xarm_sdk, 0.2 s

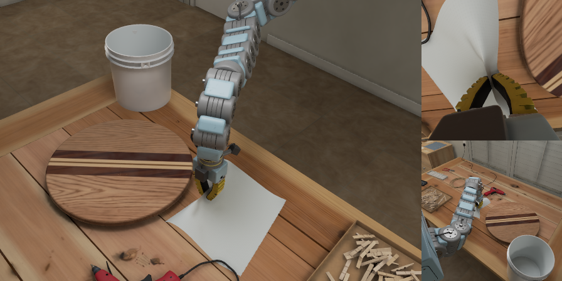R 547 -483 73, 1 -1 -100, -88 -48 0, 3. Base. Camera 1261 -826 979, -68 32 -66, 40 92 4
arm.set_servo_cartesian([547.2, -483.3, 72.6, -179.8, -0.7, -61.5])
arm.set_gripper_position(32)
base.move(0.0, 0.0, 0.0)

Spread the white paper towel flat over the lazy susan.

arm.set_servo_cartesian([512.7, -509.0, 91.6, -179.7, -0.8, -61.0])
arm.set_gripper_position(55)
